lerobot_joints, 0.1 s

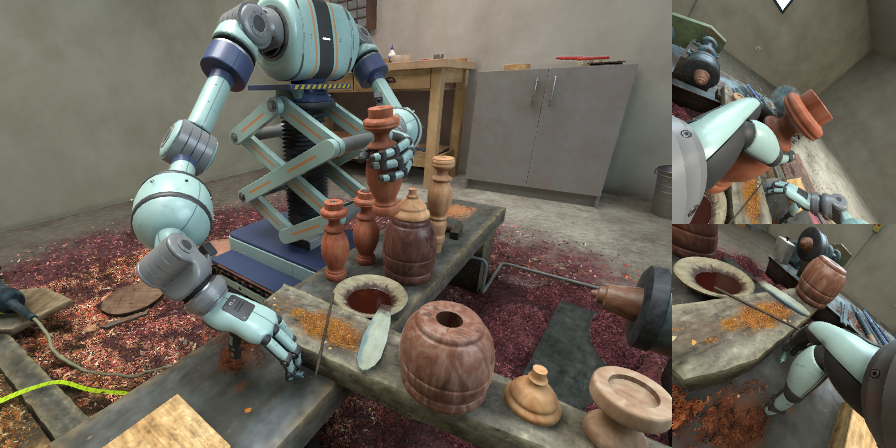R joints 10 42 11 49 80 -65 -72, 433 -568 315, -4 11 -99, 90 43 1, 88, tips 15 -5 125, 21 98 125, 4 98 125, -12 99 122. L joints 41 -4 -70 82 4 -22 117, 475 -321 605, -13 -97 -19, -99 13 2, 9, tips 17 -35 125, 21 -61 125, 5 -56 120, -15 -75 123. Torso joints 71. Camera 796 -819 722, -58 72 -38, 78 62 -3
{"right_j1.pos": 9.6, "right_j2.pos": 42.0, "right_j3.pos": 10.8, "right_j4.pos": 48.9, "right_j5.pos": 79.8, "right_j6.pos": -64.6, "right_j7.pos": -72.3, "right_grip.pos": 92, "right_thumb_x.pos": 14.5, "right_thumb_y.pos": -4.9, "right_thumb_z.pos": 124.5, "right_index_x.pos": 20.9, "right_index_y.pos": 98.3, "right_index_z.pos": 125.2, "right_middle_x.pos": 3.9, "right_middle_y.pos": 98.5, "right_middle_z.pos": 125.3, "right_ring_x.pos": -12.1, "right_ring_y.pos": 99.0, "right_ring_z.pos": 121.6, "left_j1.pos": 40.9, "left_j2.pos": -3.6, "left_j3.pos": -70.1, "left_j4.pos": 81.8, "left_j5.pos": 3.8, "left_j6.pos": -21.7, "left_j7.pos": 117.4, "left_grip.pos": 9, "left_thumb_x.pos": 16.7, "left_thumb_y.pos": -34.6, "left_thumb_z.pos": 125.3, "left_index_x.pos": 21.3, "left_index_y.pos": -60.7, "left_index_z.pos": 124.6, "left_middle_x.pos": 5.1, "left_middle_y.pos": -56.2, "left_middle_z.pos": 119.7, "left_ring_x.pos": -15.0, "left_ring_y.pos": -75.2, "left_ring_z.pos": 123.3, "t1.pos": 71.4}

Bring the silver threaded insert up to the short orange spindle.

{"right_j1.pos": 10.6, "right_j2.pos": 41.5, "right_j3.pos": 10.5, "right_j4.pos": 47.0, "right_j5.pos": 79.7, "right_j6.pos": -64.1, "right_j7.pos": -73.7, "right_grip.pos": 91, "right_thumb_x.pos": 14.5, "right_thumb_y.pos": -4.9, "right_thumb_z.pos": 124.5, "right_index_x.pos": 20.8, "right_index_y.pos": 97.9, "right_index_z.pos": 125.1, "right_middle_x.pos": 3.9, "right_middle_y.pos": 98.7, "right_middle_z.pos": 125.3, "right_ring_x.pos": -12.1, "right_ring_y.pos": 99.3, "right_ring_z.pos": 121.1, "left_j1.pos": 41.1, "left_j2.pos": -3.6, "left_j3.pos": -70.3, "left_j4.pos": 82.1, "left_j5.pos": 4.0, "left_j6.pos": -22.1, "left_j7.pos": 117.4, "left_grip.pos": 1, "left_thumb_x.pos": 13.4, "left_thumb_y.pos": -57.9, "left_thumb_z.pos": 117.6, "left_index_x.pos": 21.5, "left_index_y.pos": -56.1, "left_index_z.pos": 123.6, "left_middle_x.pos": 4.9, "left_middle_y.pos": -51.2, "left_middle_z.pos": 117.1, "left_ring_x.pos": -14.1, "left_ring_y.pos": -67.8, "left_ring_z.pos": 122.7, "t1.pos": 71.5}
